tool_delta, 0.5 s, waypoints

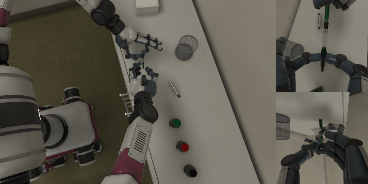R 21 772 235, 2 58 82, -100 0 2, 14, tips 0 -17 145, 23 14 147, 0 15 147, -23 14 147. L 27 829 315, 64 60 -47, -76 54 -35, 4, tips 0 14 129, 23 -78 145, 0 -7 130, -23 -78 145. Camera 918, 0 98 19, 100 0 0

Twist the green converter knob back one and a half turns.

R499501483500499411502t500499500i500501500m500501501r500501500 L500500500500500500496t500497499i500500500m500506496r500500500
